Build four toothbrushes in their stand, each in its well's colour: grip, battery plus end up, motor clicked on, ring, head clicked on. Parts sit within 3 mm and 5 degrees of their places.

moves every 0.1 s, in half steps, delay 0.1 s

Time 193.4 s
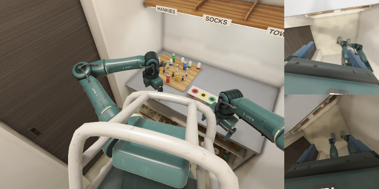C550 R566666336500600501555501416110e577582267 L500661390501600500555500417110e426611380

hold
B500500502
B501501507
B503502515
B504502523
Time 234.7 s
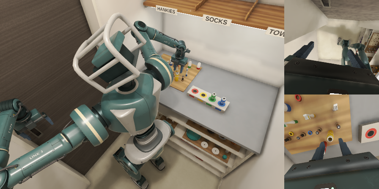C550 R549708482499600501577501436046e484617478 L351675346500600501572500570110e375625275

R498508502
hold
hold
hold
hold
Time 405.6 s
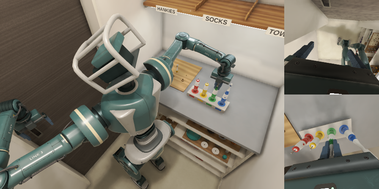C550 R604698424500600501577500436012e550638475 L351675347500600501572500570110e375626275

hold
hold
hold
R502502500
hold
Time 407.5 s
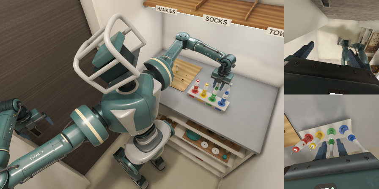C550 R604697424501600501577500436032e550638476 L351675347500600501572500570110e375626275

R496470496
R488460488
R478456478
R462462492
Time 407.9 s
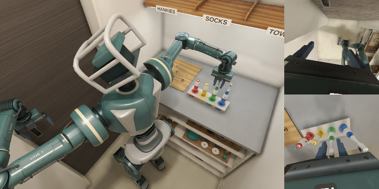C550 R602690422501600501577500436032e550638476 L351675347500600501572500570110e375626275

R448474516
R442488548
R446498572
R450508588500500502500
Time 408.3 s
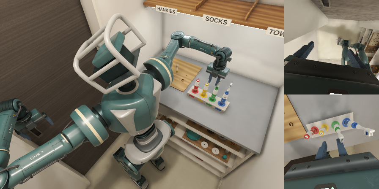C550 R590685430501600501577500436032e536637482 L351675347500600501572500570110e375626275

R452516596500498502500
R454520598500498502500
R454522600e402506512
R454524600e406514506
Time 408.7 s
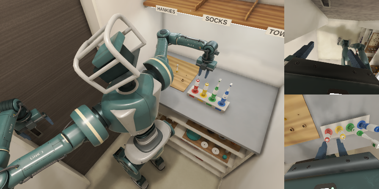C550 R580689451500600501577501436032e514637486 L351675347500600501572500570110e375626275

R454526598500498500500
R456526598
R456524598502498502500
R454524598
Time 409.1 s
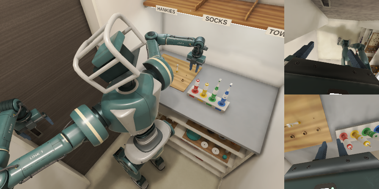C550 R572694470500600500578501437032e497639486 L351675347500600501572500570110e375625275

R454526598500498500500
R454528598500498500500
R456528598
R460530592
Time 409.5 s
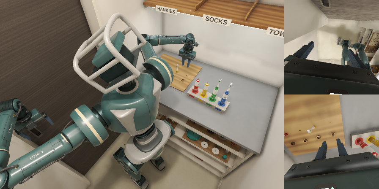C550 R561700493499600500578501438032e486642483 L351675347500600501572500570110e375625275

R462532582502498500500
R472532562
R480532542
R490524522
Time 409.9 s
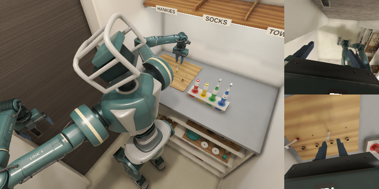C550 R554707507499600501579501439032e484645482 L351675347500600501572499570110e375625275

R498516508
R500506500
hold
R500500500
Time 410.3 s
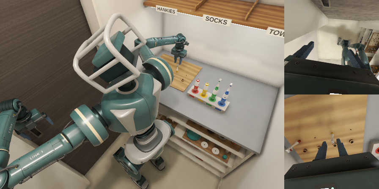C550 R554709508499600501579501439032e484646482 L351675347500600501572500570110e375625275

hold
hold
R502520498
R504542496
R504562498
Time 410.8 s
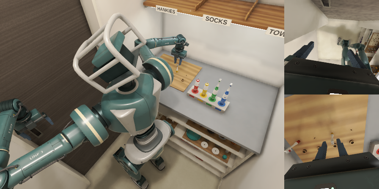C550 R554715508499600501579501439032e484648482 L351675347500600501572499570110e375625275

R500570500
R500570500
R500564500
R500548500
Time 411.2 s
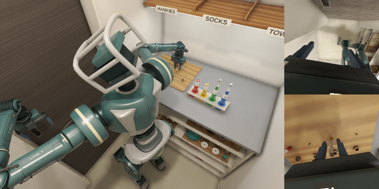C550 R554728508499600501579501439032e486656482 L351675347500600501572499570110e375625275

R500532498
R500514498
R500504500
hold
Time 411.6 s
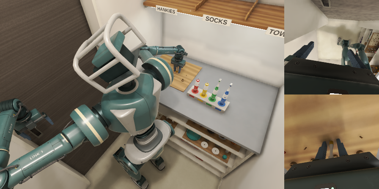C550 R554732508499600501579501439032e486658482 L351675347500600501572500570110e375625275

R500500500500500500468
hold
hold
hold
hold
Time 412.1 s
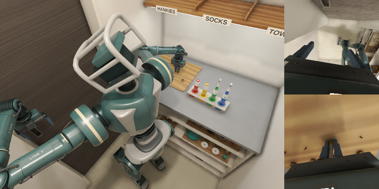C550 R554732508499600501579501439013e486658482 L351675347500600501572500570110e375625275

hold
R500494500e504492504
R500486500e500484504
R500474500
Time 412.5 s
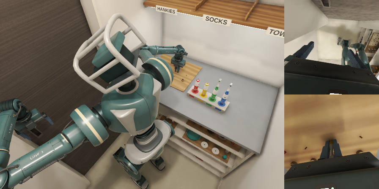C550 R554730508499600501579501439012e486656482 L351675347500600501572500570110e375626275

R500464500
R506458488
R516456468
R524454450
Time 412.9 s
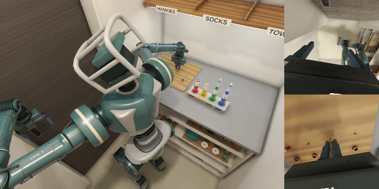C550 R556723505499600501579501439012e486652482 L351675347500600501572500570110e375626275

R532454438
R538454428498502500500
R540454420
R542454416
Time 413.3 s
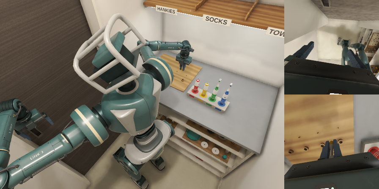C550 R563713490499600501579501438012e489649484 L351675347500600501572500570110e375626275

R544454414
R544456414500502500500
R544456414
R544456414498502500500
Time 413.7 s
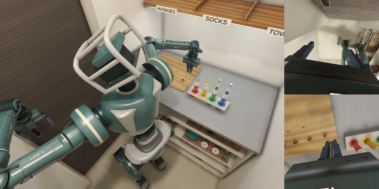C550 R574702469499600501578501437012e500646486 L351675347500600501572499570110e375626275

R544458414498502500500
R544460414
R544460416500502500500
R542464420
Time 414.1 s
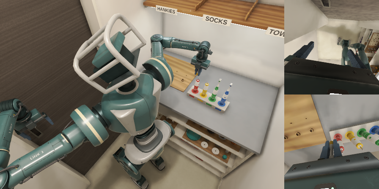C550 R582694453499600501577501436012e516644487 L351675347500600501572499570110e375626275

R538468424
R534476434
R528484444
R522496458
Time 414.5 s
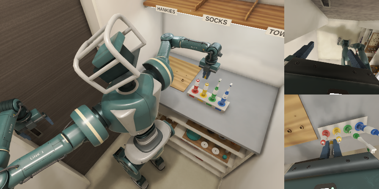C550 R590688437499600501577501436012e531642484 L351675347500600501572499570110e375626275

R514506474
R506512488
R502510496
hold
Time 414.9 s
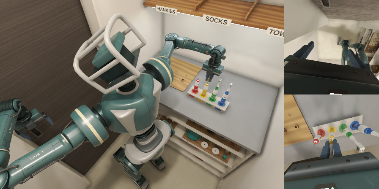C550 R591690434499600501577501436012e535642483 L351675347500600501572500570110e375626275

hold
R500500500
hold
hold
R500500500500502500500
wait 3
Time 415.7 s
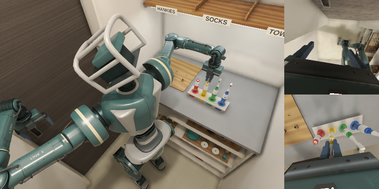C550 R592690434499600501577501436012e535642483 L351675347500600501572500570110e375626275

R500504500
R498510498500500498500
R498512500
R500512502
R502512502
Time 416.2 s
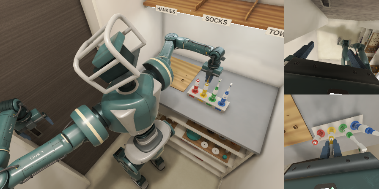C550 R591692434500600501576500436012e534642483 L351675347500600501572500570110e375626275

R502510500
R500510500
R500512500
R500514500
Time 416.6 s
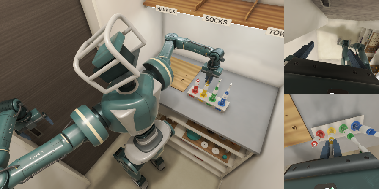C550 R592694434501600501577500436012e534642483 L351675346500600501572499570110e375626275

R500516500
R500516500
R498516500
R498518500
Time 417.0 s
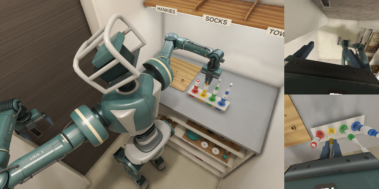C550 R592696434501600501577500436012e534642483 L351675346500600501572499570110e375626275

R500522502
R500524502
R498528502
R498532502
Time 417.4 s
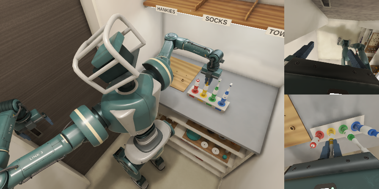C550 R592697434501600500577499436012e534642483 L351675346500600501572499570110e375626275

R500530502
R502502502500500500500
R500502502 L504498502
hold
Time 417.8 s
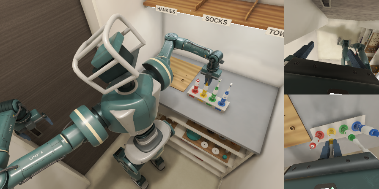C550 R592698434501600501577500436012e534642483 L351675347500600501572499570110e375626275

hold
hold
hold
R500500500
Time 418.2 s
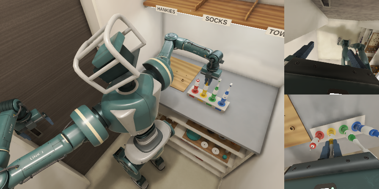C550 R591698434501600501577500436012e534642483 L351675347500600501572500570110e375626275

hold
hold
hold
R500500500500500500520
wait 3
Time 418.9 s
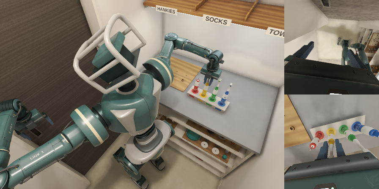C550 R591698434501600501577500436032e534642483 L351675347500600501572500570110e375626275

hold
R500496500
R498490500
R496480498500500502500
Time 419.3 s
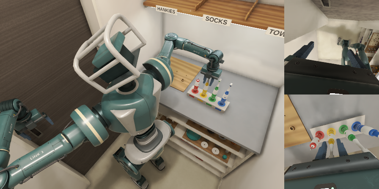C550 R591697434501600501577500436032e534642483 L351675347500600501572500570110e375626275

R492474492
R480474482
R466478478
R450484500
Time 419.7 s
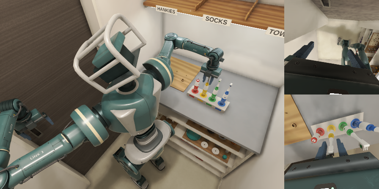C550 R586691431501600501576500435032e533642483 L351675347500600501572500570110e375626275

R440490532
R438496562
R440500580502500502500e390510513
R442506588
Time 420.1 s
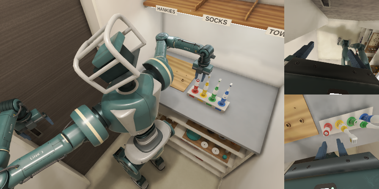C550 R574690442500600501577500436032e514643487 L351675347500600501572500570110e375626275

R442510592500498502500
R442510594500498502500
R444510594
R446512594
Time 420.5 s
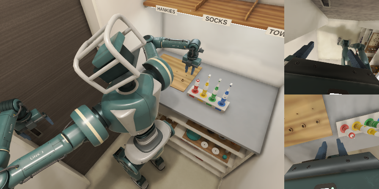C550 R560692465499600501577501436032e491644484 L351675347500600501572500570110e375626275

R444512594
R444510594502498502500
R444510594
R444512594500498500500
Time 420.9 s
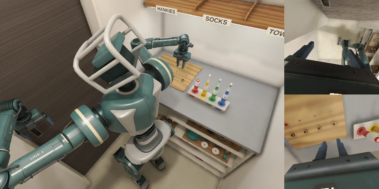C550 R548694485499600501578502437032e476645479 L351675347500600501572500570110e375626275

R444512594
R444512594
R444512594
R444512592502498502500
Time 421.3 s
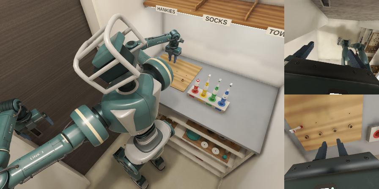C550 R536697505499600500578501438032e468646475 L351675347500600501572500570110e375626275

R444512592
R446516592
R446520592
R450524586
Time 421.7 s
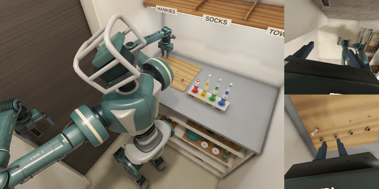C550 R525700522498600501579502438032e468648475 L351675347500600501572499570110e375626275

R456528576
R470532554
R482532534
R494524516
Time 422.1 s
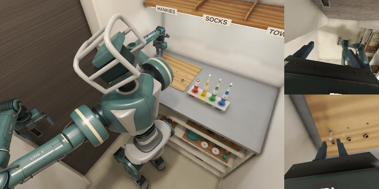C550 R518707535498600501579502438032e471651476 L351675347500600501572499570110e375626275

R498514506500498500500
R500506500
hold
hold
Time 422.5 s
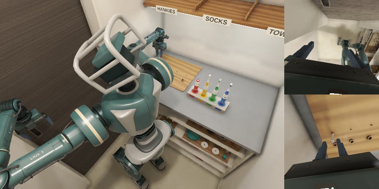C550 R518708535498600500579502439032e472652476 L351675347500600501572500570110e375626275

hold
hold
R502516498
R504532496
R504548496
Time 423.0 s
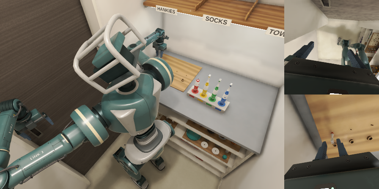C550 R518712535498600500579502439032e472653476 L351675346500600501572499570110e375626275

R502556500
R500562500e506524498
R500560500
R500554500
